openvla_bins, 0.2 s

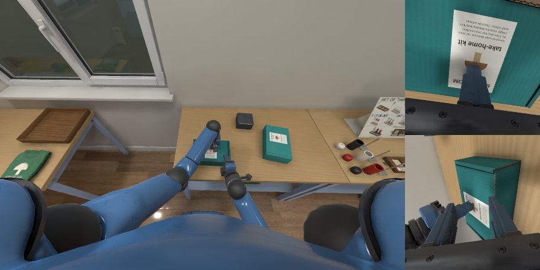R 134 148 772, -4 -36 93, 4 93 36, 50. L 59 76 892, 1 52 85, -100 -4 3, 0. Base. Head 0 55. Camera 861, 0 -57 -82

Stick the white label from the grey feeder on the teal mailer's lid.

154 122 120 110 125 122 136 128 129 128 128 128 128 0 128 128 128 128 128
